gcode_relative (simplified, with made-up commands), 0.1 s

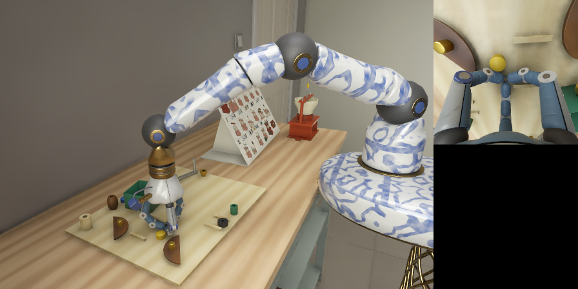R 511 398 9, 1 0 -100, 82 -57 1, 9, tips 0 -12 132, 11 6 133, -11 6 132. Base. Camera 78 908 475, 46 -81 -35, -87 -49 -2

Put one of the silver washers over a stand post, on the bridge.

G91 G1 X-0.2 Y-0.4 Z2.1 A0.0 B0.0 C0.0 S0.0
